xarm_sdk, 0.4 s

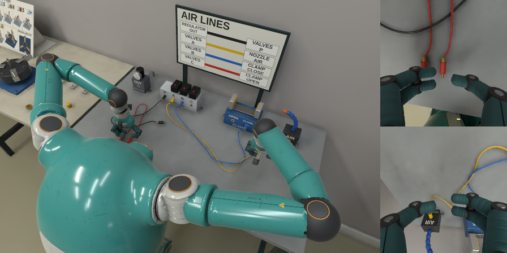R 412 -397 121, 31 -12 -94, 4 99 -11, 23, tips 0 -20 129, 12 19 131, -12 20 131. L 294 169 41, 1 0 -100, 23 -97 1, 23, tips 0 21 129, 12 -19 130, -12 -19 130. Base. Camera -215 -376 943, 58 28 -76, 45 -89 2
right.set_servo_cartesian([412.4, -396.6, 121.0, -173.4, 18.2, 179.8])
right.set_gripper_position(153)
right.move_thumb(0.0, -20.3, 129.3)
right.move_index(11.5, 19.5, 130.5)
right.move_middle(-11.5, 19.6, 130.8)
left.set_servo_cartesian([294.4, 168.6, 40.5, 179.7, -0.2, 13.2])
left.set_gripper_position(153)
left.move_thumb(0.0, 20.6, 129.1)
left.move_index(11.5, -19.3, 130.5)
left.move_middle(-11.5, -19.3, 130.4)
base.move(0.0, 0.0, 0.0)

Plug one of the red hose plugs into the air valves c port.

right.set_servo_cartesian([412.6, -396.3, 121.0, -173.4, 18.2, 179.8])
right.move_thumb(0.0, -20.3, 129.2)
right.move_index(11.5, 19.2, 130.4)
right.move_middle(-11.5, 20.0, 130.7)
left.set_servo_cartesian([305.4, 165.1, 9.0, 179.7, -0.1, 17.2])
left.set_gripper_position(155)
left.move_thumb(0.0, 20.5, 129.1)
left.move_index(11.5, -19.0, 130.4)
left.move_middle(-11.5, -19.2, 130.4)
base.move(-0.1, -0.2, 0.0)
